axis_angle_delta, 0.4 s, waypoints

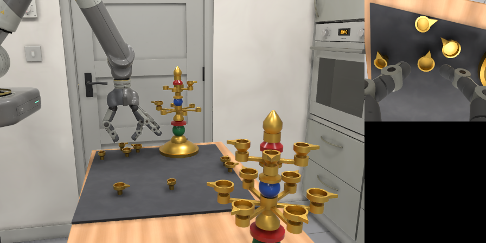R 459 114 86, 0 0 -100, 97 24 0, 44, tips 0 -35 176, 30 125 157, 0 33 178, -30 119 162. Base. Camera 616 -1077 438, 4 97 -25, 100 -5 -2

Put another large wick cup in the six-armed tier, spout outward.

position: 0.5 -1.0 -1.4; rotation: -0.06 -0.17 -0.98 2.7; thumb: 0.0 0.1 0.0; index: 0.0 -0.1 0.0; middle: 0.0 -0.1 0.0; ring: 0.0 0.6 -0.6
base: 0.0 0.0 0.0
